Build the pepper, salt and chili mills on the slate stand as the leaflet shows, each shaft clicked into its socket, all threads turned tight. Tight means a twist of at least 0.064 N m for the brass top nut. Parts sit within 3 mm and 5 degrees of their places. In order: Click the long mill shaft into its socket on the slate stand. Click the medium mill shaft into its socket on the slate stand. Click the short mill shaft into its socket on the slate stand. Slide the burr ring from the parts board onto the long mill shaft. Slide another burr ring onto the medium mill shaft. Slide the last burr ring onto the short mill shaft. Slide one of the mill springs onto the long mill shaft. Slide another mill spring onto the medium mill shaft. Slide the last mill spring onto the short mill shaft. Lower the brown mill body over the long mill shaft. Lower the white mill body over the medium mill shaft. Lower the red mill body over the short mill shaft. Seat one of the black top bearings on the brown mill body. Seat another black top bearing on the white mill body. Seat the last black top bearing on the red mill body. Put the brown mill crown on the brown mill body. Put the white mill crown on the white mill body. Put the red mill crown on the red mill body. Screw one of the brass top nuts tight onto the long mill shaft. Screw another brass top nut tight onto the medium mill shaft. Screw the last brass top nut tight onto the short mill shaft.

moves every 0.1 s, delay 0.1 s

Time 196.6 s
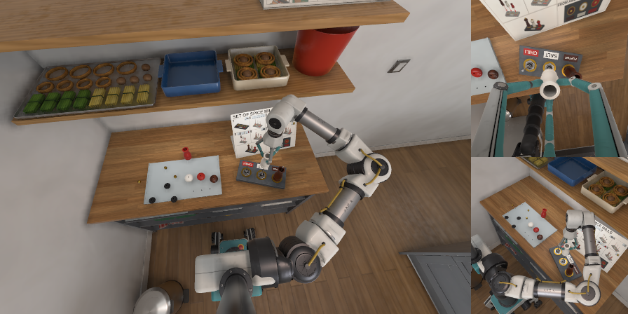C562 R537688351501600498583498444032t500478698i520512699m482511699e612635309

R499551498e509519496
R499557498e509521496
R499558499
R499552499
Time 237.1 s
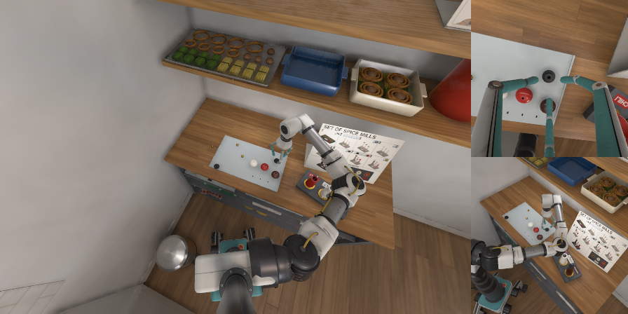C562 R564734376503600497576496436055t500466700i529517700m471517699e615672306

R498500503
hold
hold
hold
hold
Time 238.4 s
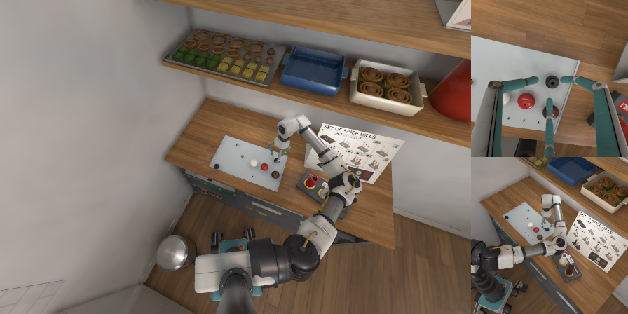C562 R563738379503600498577496436055t500466700i529517700m471517699e613674308

R497518500e499505499
R498516499
R499514499
R500511499
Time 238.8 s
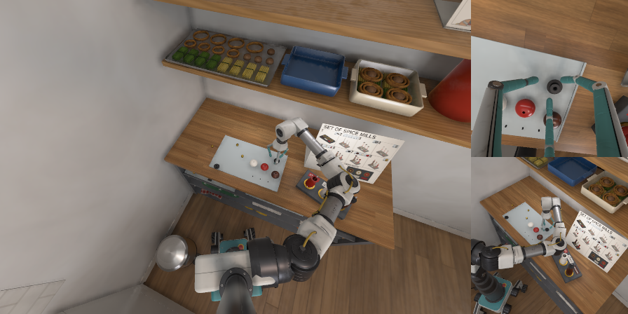C562 R562744379503600498577496436055t500466700i529517700m471517699e612676308

R499507499
hold
R499500499
hold
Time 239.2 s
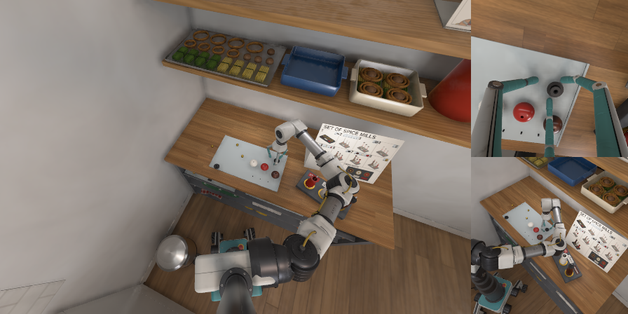C562 R562747380503600498577496436055t500466700i529517700m471517699e612677308

hold
Ri495497500m505497500
hold
Ri495497500m505497500
Ri496497500m504498500
Ri495497500m505498500
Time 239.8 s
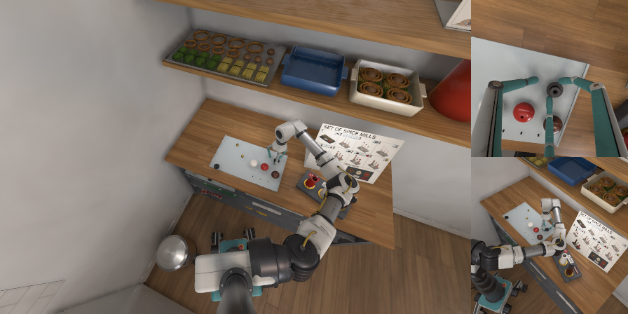C562 R562747380503600498577496436048t500466700i525514700m475514700e612677308

Ri494497499m505498500
Ri492497499m506498500
Ri492499498m507498499
Ri491500498m508499498
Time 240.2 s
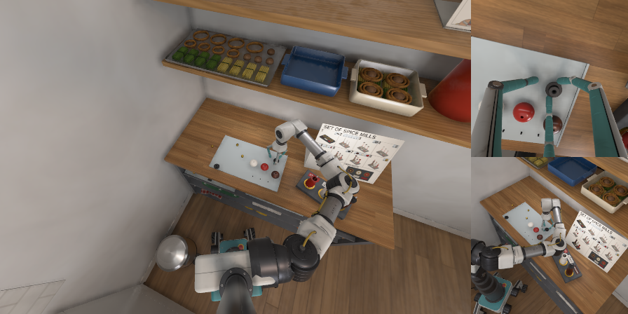C562 R562747380503600498577496436045t500466700i523512700m476513701e612677308

Ri491501498m509500498
Rm509501498
hold
hold
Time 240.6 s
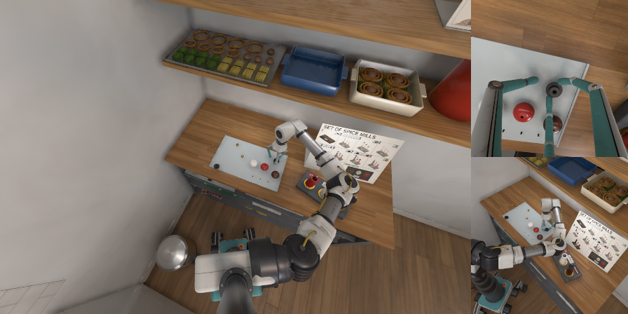C562 R562747380503600498577496436045t500466700i522514700m476513700e612677308

R499487499
R499475499
R498469499501500501500
R496473500502501502500
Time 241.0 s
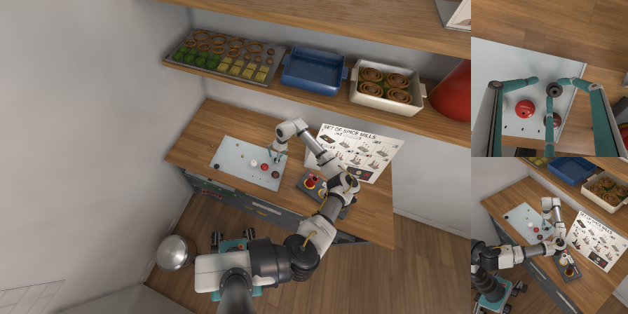C562 R562744380503600498577496436046t500466700i522514700m476514700e612676308

R485480507505502506500
R472485514508503509500
R457489522510504511500
R448492527511504512500
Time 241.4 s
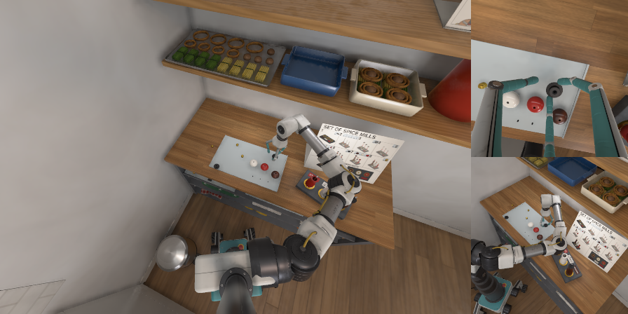C562 R556736383496600504575506434046t500466700i522514700m476514700e612674309

R443493531511504512500
R441495532512504513500
R440495532513504513500
R440496530513505513500
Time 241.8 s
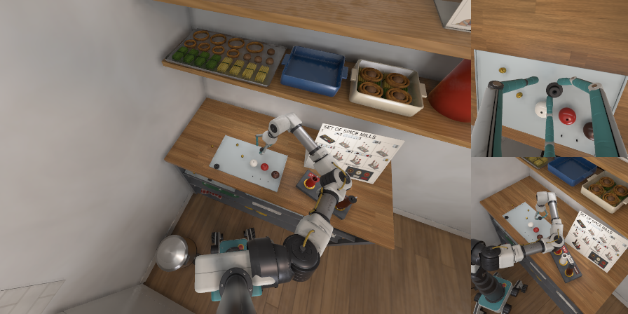C562 R537734395482597517570525433046t500466700i522514700m476514700e606677313

R440497529514505514500
R440498529515505514500
R440498529516505515500
R440499529517506515500
